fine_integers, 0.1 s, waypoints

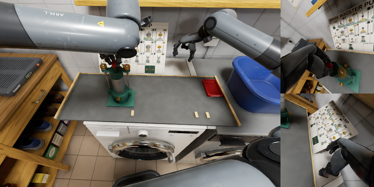R 623 -355 165, 0 -1 -100, 81 58 -1, 67, tips 16 5 124, 27 88 125, 6 89 125, -13 41 67. L 528 2 254, 0 0 -100, -82 -57 0, 18, tips 17 -29 124, 25 -64 125, 6 -63 125, -14 -43 56. Base. Head -12 52. Camera 124 -16 546, 61 -13 -78, -21 -98 0
62343,-35524,16539,14396,27919,-118,6741,1647,459,12353,2735,8847,12524,560,8852,12466,-1313,4052,6675,52762,231,25356,-27861,14511,8,1806,1728,-2876,12360,2499,-6360,12530,560,-6304,12459,-1354,-4263,5620,0,0,0,-2100,8999

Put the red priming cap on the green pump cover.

62330,-35564,16543,14419,27880,-162,6807,1659,404,12355,2773,8890,12523,560,8870,12468,-1323,4026,6639,52654,185,25061,-27816,14607,26,353,1913,-4098,12047,2396,-5513,12300,560,-5884,12319,-1344,-4267,5612,23,-6,3,-2221,8953
